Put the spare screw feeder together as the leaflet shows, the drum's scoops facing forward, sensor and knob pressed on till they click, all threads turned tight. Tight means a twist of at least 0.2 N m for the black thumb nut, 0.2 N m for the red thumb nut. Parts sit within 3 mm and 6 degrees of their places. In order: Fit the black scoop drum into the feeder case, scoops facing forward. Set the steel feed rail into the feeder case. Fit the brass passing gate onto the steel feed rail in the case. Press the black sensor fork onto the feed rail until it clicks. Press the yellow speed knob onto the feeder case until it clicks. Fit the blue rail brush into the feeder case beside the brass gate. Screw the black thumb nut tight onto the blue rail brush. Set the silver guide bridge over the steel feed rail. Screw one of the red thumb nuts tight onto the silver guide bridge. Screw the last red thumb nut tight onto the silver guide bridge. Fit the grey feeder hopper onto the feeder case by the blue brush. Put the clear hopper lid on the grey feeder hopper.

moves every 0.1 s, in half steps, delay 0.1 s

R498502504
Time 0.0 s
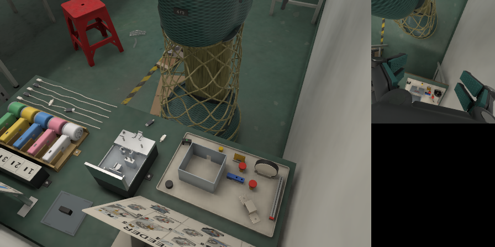C553 R557611449499600500592501462112e441543446

B502500506
B508500520
B516501538
B521501550
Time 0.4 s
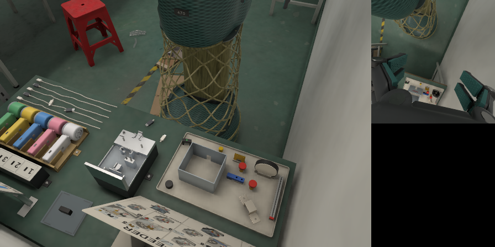C553 R562610448500600500595501468112e446543439

R504502499 B522501554
R504500507 B520501551
B516500537
B509500518
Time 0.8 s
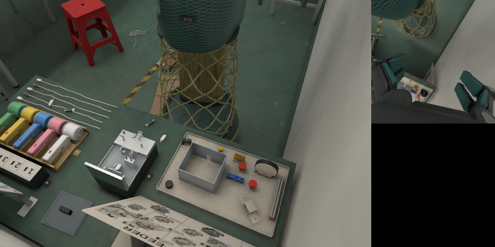C553 R573611448499600500598501481112e460543423

R498498504
R497496507
R501498504
hold
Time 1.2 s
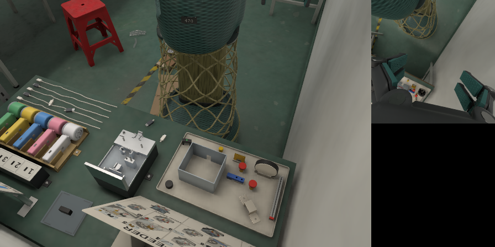C553 R574610448499600500598501482112e461543421

hold
hold
hold
hold
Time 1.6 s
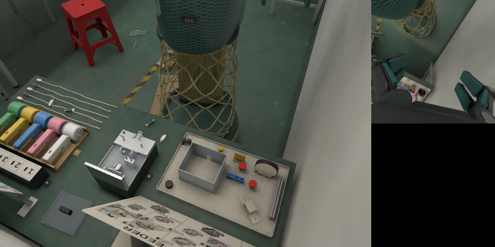C553 R574610447499600500598501482112e461543421

R496506493
R494514480500502500500
R490532452500504500500
R488552427500506500474
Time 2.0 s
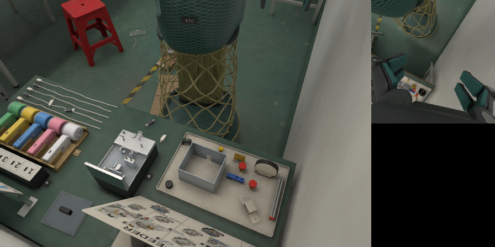C553 R572614442499600500598501481112e459545420

R486566409500508500500
R484572403500508500500
R483574401497508499500
R485574400497508499500
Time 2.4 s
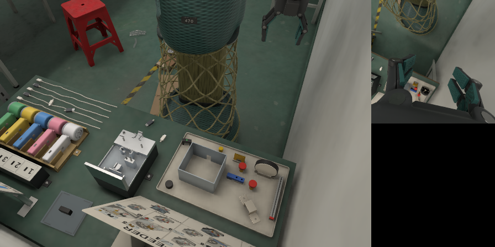C553 R569629421499600501597501475086e453556414

R484574398497510499500
R482576399499510498500
R482576399499508498500
R482576399497508499500
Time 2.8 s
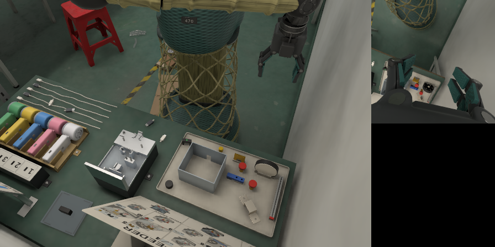C553 R566645399500600502595501469086e448568409

R484576398497508499500
R485574400497508499500
R482574399497508499500
R483574401497510499500
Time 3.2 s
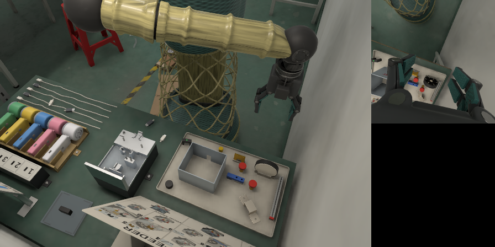C553 R562661376500600501593501463086e447579405

R484574403497510499500
R485568412497508499500
R490550433
R494530458497504499500
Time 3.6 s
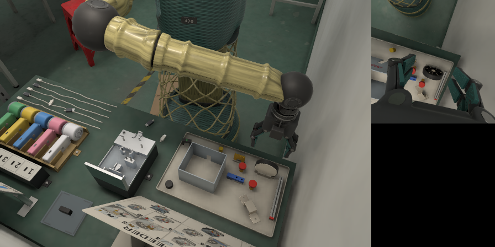C553 R559675357500600501591501458086e449590402

R498512482
hold
R501500502
hold
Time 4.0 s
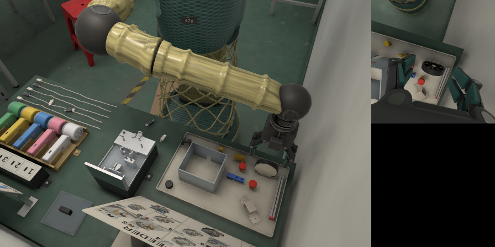C553 R559677355500600500590500457086e449591402

hold
hold
R502498503
R505498504
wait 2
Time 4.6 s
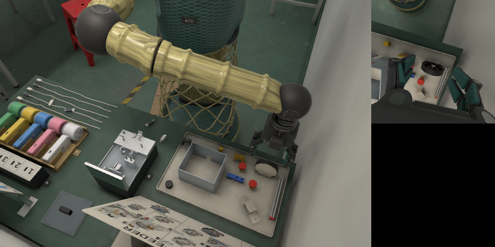C553 R559677355500600500590500457086e450591402

hold
R501506502
R502514499
R504524499
R503530501
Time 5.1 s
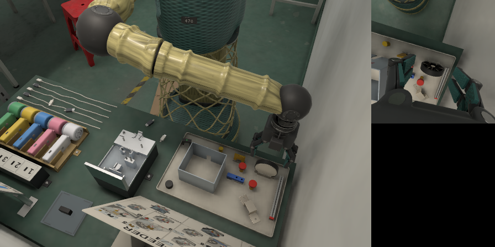C553 R560679354500600500590500457086e451592402

R501544502
R501554502
R502548503
R502532503
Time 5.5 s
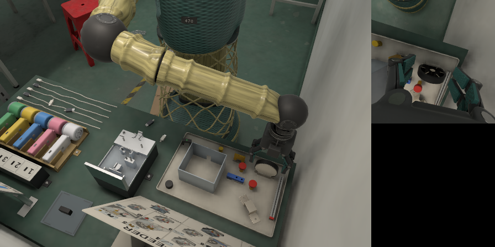C553 R560689354500600500590500457086e452598401

R499516503
R499504503
hold
R502498503498498501477
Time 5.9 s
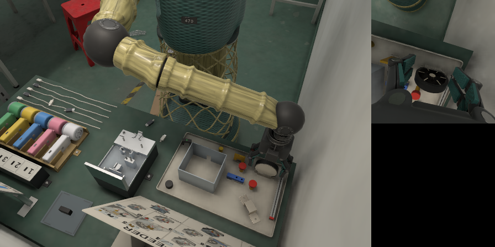C553 R560692354500600500590500457086e452599401

hold
R501500502500500500500
hold
hold
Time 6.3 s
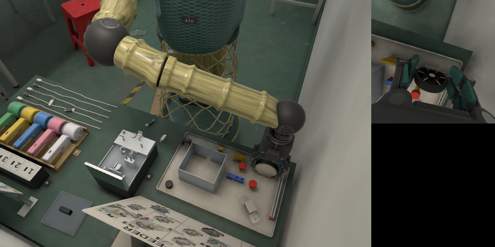C553 R560691354500600500591500458071e452599401

R499500503500500500491
hold
hold
R502486503
R499470503
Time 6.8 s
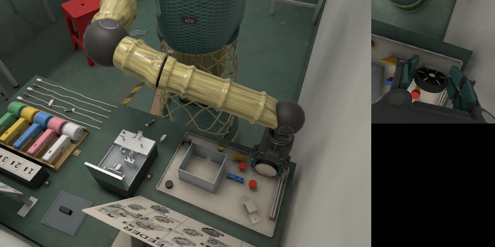C553 R560690354500600500591500458071e452598401

R489448502
R472434501
R442426499
R412426497
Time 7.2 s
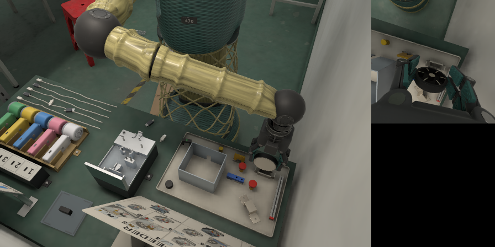C553 R553677354500600499591500458071e444590402

R394434498
R386442498
R384452497
R381460496
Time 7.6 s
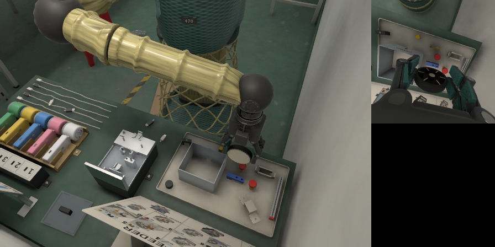C553 R530665353501600499591499458071e422582408

R379466498
R376468497
R375472495
R375478495
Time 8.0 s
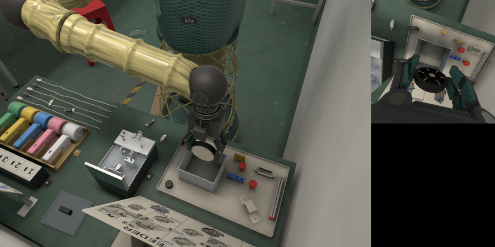C553 R503657351501600500591499458071e400579417

R375482495
R374484496
R374488496
R375496498
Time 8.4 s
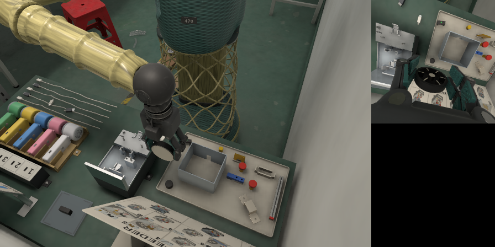C553 R476654350501600500591499458071e381578429

R376504497
R378512496e457546521
R388528497499500503500
R406542499
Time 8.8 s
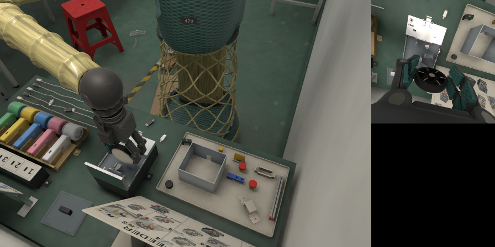C553 R450657348501600500591499458071e365583440

R442546499
R476540499
R496528501
R501516502
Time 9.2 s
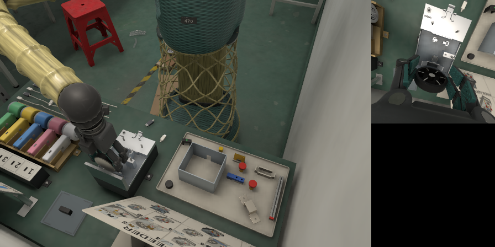C553 R442665348500600500591500458071e361587443

hold
R502502503
hold
hold
R505502504
